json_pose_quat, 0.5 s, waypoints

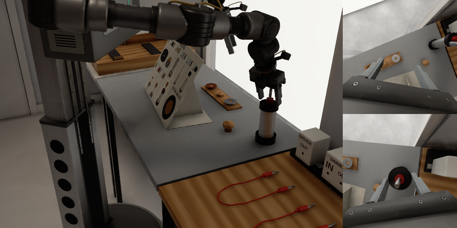R 619 127 171, 16 27 -95, 87 -50 0, 62. L 441 355 268, 34 3 -94, 9 -100 0, 84. Base. Camera 689 -1084 748, -30 83 -47, 95 32 -2
{"right": {"position": [0.619, 0.127, 0.171], "rotation": [0.079, -0.854, -0.495, -0.138], "gripper": 0.062}, "left": {"position": [0.441, 0.355, 0.268], "rotation": [0.007, -0.984, -0.043, -0.173], "gripper": 0.084}, "base": [0.000, 0.000, 0.000]}

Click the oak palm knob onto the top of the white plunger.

{"right": {"position": [0.607, 0.113, 0.217], "rotation": [0.076, -0.852, -0.498, -0.141]}, "left": {"position": [0.441, 0.354, 0.268]}}
